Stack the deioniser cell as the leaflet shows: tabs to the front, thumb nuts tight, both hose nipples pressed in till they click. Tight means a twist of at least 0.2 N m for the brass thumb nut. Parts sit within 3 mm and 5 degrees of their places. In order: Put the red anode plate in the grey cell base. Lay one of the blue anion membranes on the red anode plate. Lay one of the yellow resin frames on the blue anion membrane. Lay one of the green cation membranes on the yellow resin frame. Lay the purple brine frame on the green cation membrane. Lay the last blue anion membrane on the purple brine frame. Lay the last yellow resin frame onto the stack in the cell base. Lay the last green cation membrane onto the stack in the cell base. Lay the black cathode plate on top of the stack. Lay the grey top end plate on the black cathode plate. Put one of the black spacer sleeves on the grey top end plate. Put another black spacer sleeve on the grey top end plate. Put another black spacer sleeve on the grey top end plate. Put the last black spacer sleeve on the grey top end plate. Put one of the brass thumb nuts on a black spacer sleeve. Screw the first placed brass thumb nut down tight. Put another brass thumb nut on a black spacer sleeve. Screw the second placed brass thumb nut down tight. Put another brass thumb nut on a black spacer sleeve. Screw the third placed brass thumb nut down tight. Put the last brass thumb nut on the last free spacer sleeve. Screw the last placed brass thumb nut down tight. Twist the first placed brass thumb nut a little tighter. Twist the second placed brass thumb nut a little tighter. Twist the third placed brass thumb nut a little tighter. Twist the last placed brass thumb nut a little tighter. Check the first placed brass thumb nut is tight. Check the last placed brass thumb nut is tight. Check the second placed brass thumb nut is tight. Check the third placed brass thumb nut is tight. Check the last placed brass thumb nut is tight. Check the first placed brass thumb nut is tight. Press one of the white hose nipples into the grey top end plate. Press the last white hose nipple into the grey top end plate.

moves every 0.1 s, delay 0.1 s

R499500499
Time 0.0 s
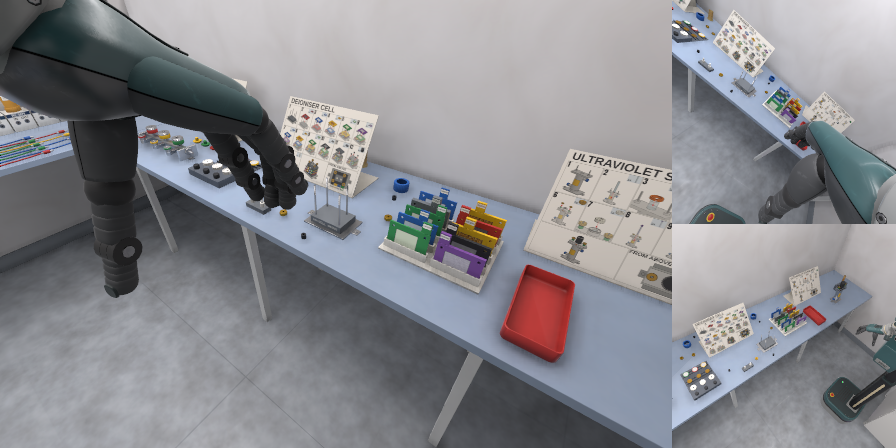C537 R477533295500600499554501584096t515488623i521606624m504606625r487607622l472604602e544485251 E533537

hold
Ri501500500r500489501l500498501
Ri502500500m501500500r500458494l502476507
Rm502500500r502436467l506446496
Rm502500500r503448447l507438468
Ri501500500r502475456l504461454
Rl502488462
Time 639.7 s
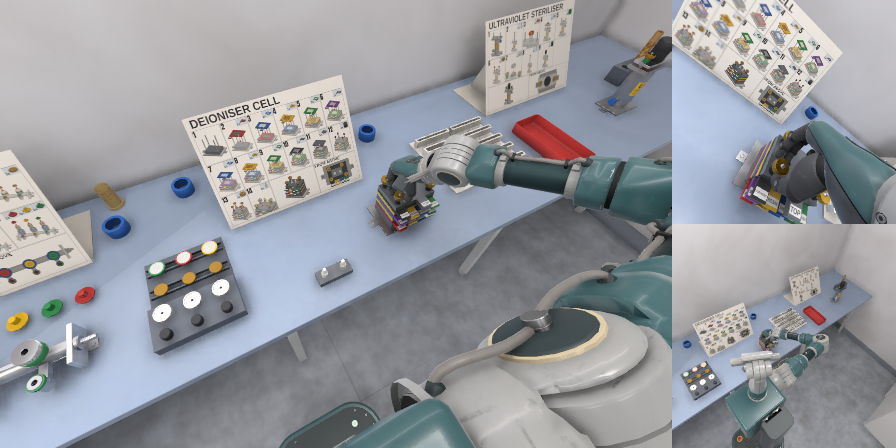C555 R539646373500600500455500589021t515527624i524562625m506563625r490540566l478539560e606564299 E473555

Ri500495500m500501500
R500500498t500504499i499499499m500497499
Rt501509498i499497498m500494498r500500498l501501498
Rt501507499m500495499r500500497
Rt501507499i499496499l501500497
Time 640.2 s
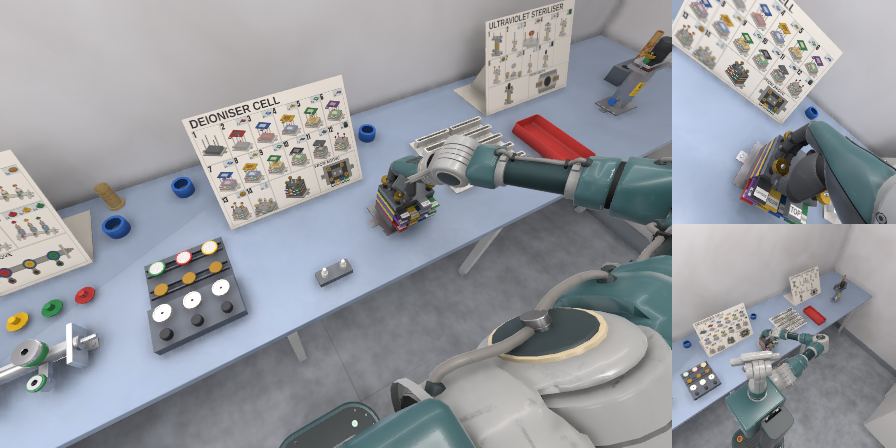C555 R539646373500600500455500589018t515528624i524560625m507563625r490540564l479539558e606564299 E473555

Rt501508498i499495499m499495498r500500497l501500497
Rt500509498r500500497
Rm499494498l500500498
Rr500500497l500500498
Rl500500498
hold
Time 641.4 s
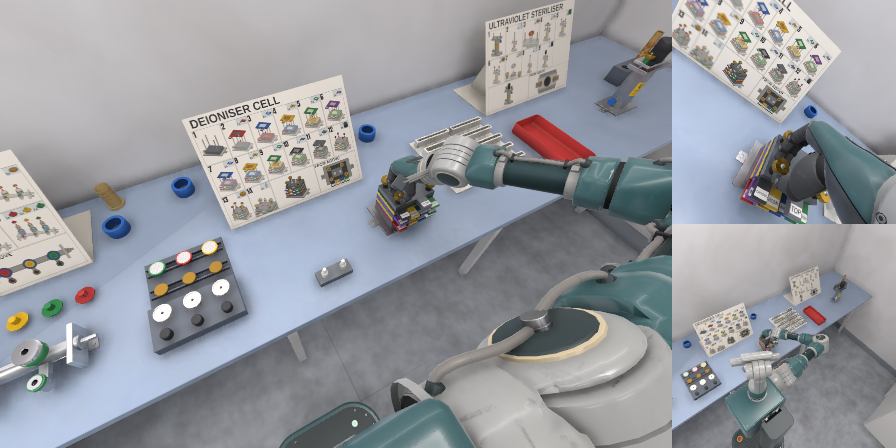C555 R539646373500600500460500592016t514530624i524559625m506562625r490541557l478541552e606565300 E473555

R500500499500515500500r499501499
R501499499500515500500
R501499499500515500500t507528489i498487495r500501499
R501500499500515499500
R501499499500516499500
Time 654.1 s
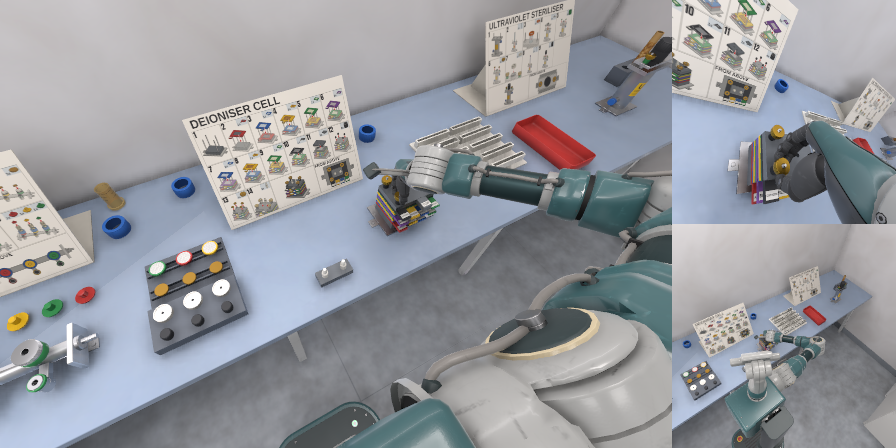C555 R539646373499600500508500600015t508531624i525559625m507563626r490543556l478542551e603573301 E473555

R500499499500505499500t516528489m498484492
R500499499500506500500
R502499499500506500500e498499503
R502499498500506500500
R502499498500506499500
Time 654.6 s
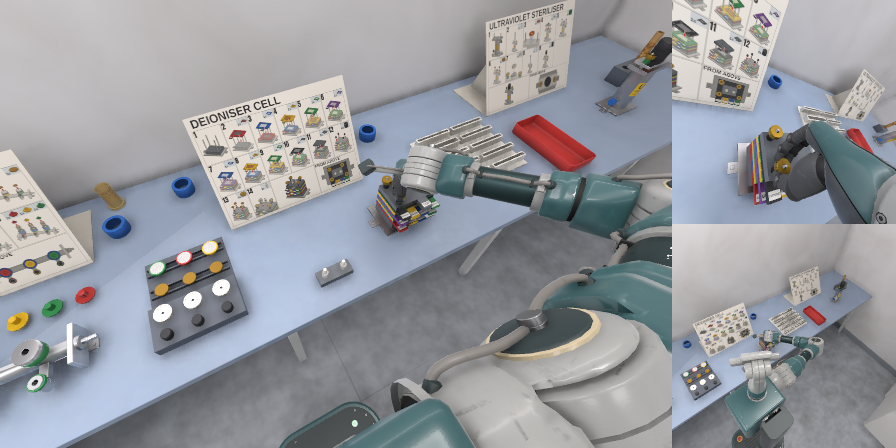C555 R539646373499600500516500599015t516531624i524557625m505563626r490543556l478542551e602574302 E473555

R500499499500498500500t507527489i497490496m500483492
R500499499
hold
R500499498500501500500
hold
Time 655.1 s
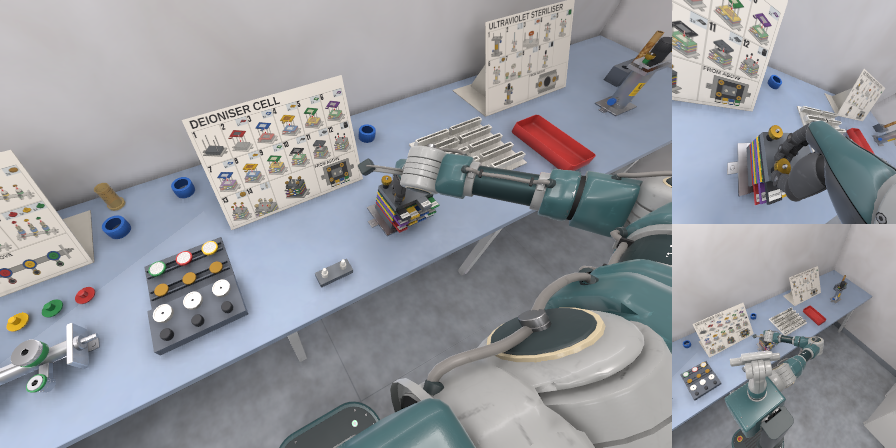C555 R539646373499600500515500599015t517531624i523558625m507563626r490543556l478542551e602574302 E473555

R499499499500500500500
Rt506527489i498490496
hold
hold
R500499498500497500500t504518494i499494497m499489495
R500499498500493500500t501504499i500499499m500497499
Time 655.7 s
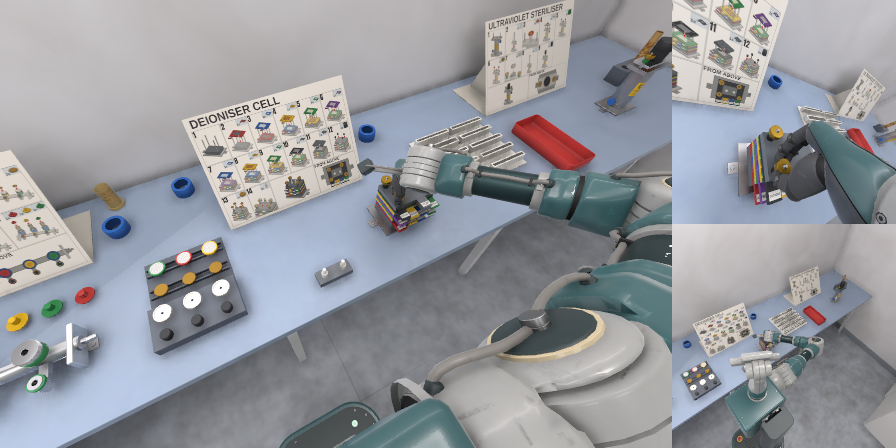C555 R538646373499600500513500599015t516531624i523558625m507563626r490543556l478542551e602574302 E473555

R501499498500491500500t500499500i500501500m500501500
R500499499500490500500t500498500i500501500m500501500
R500499499500490500500t500498500i499502500m500502500
R500498498500491500500t500498500m500503500
R500497498t499494500i500509500m500506500r500499502l500499501
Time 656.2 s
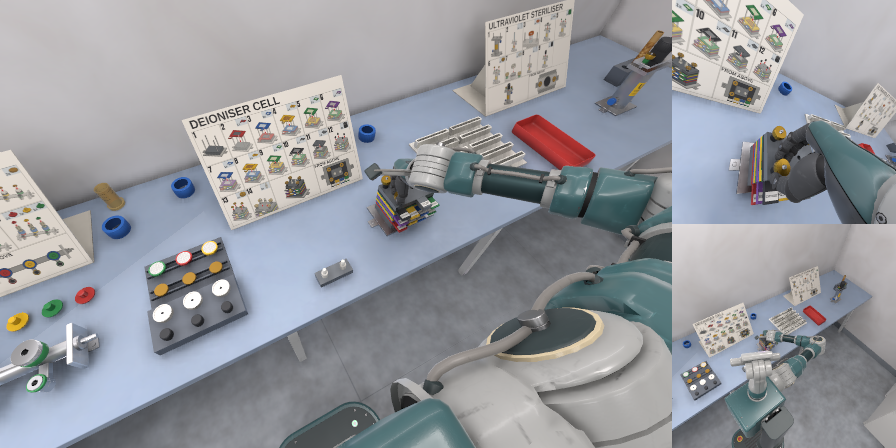C555 R539646373499600500497500600021t517528624i523561625m507566626r490543556l478542551e604570301 E473555

R499494498500498500500t499493500i500511501m500506500r500497503l500498504
R499484499t499495500r500498506l500499503
R499476499i500504500r500499504l501499505
R499481499t499500500r500500503l501499504
R499492498r500500502l501499504
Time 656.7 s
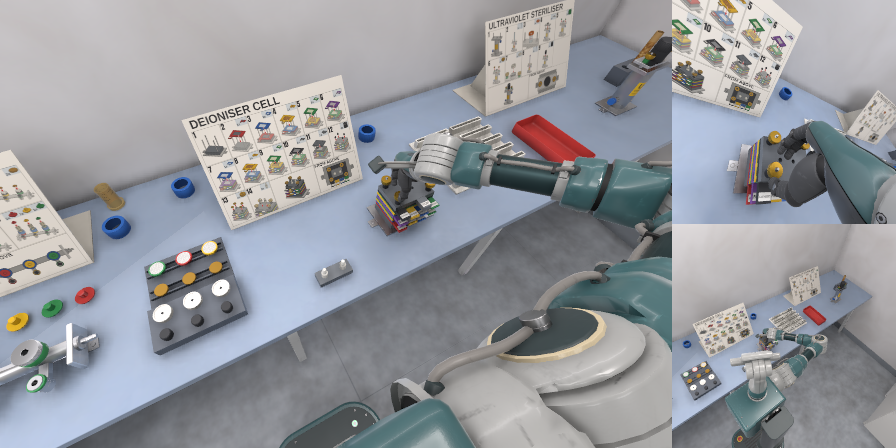C555 R539639373499600500495500600035t515521624i523571625m507572626r490540562l479539557e605567300 E473555

Rr500500502l500500502
Rr500500502l500500502
Rr500500502
R503498500501499500500r500500502
R509497503501497500500
R517497507500496499500
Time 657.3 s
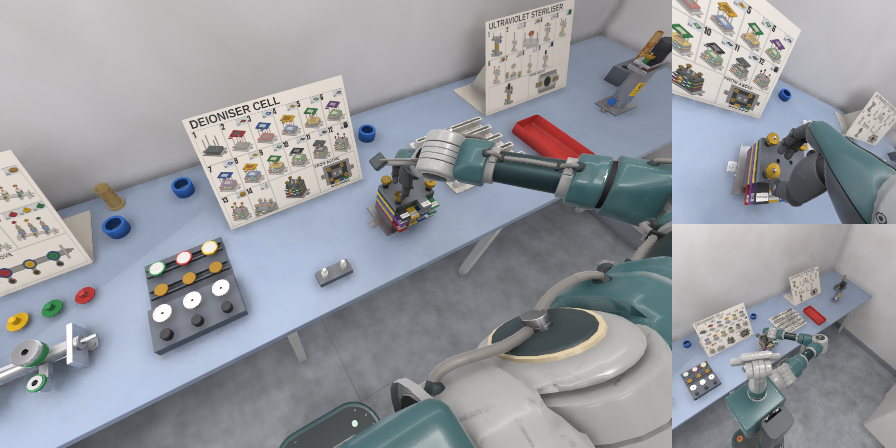C555 R540638374499600500493499600035t515522624i523571625m507572626r490540566l478539560e606565300 E473555

R522496510500495499500
R525497511500495500500
R525498510500495500500
R523501509500495499500
R521502509501496499500
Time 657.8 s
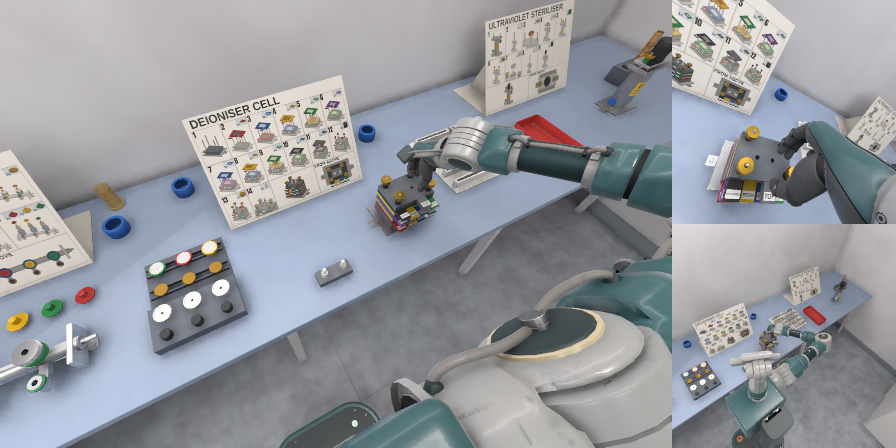C555 R552638379500600500485500599035t515522624i523571625m507572626r490540566l478539560e608559297 E473555

R519504508501496500500
R516504506500497500500
R513503504500497500500
R508501502
R505500501
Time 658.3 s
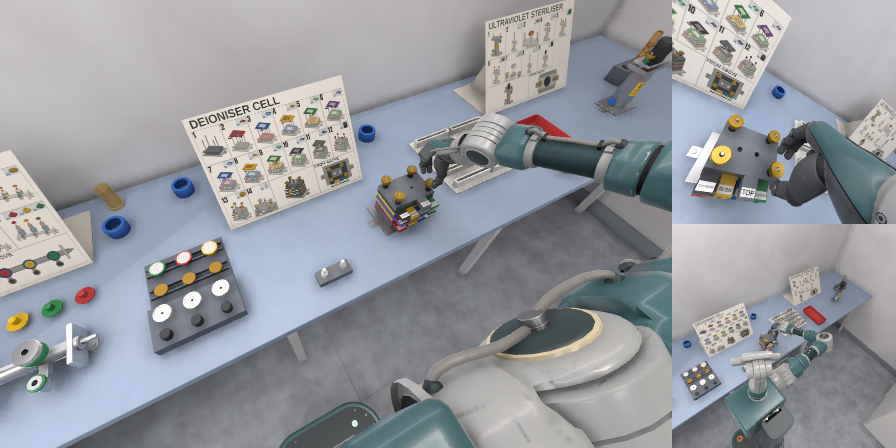C555 R559640383500600500479500598035t515522624i523571625m507572626r490540566l478539560e609558296 E473555

hold
hold
hold
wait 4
R499503499
R499507499500499499500
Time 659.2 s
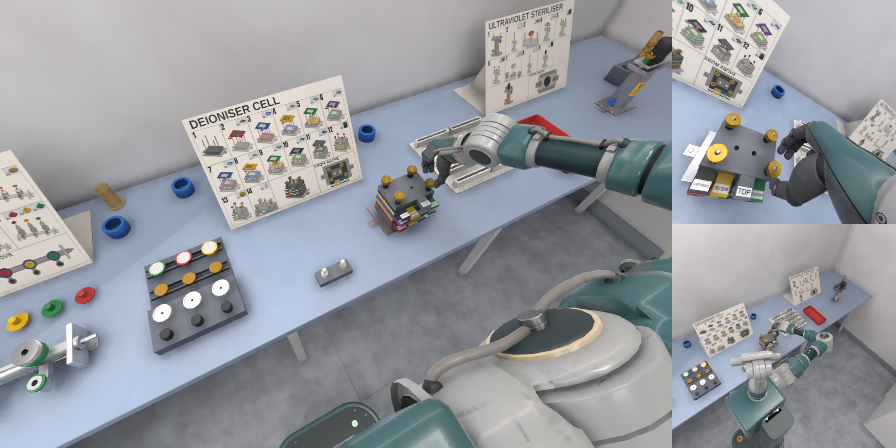C555 R560640384500600500480499598035t515522624i523571625m507572626r490540566l478539560e609558297 E473555

R499510499
R499510499
R500510499
R500508499
R500505499
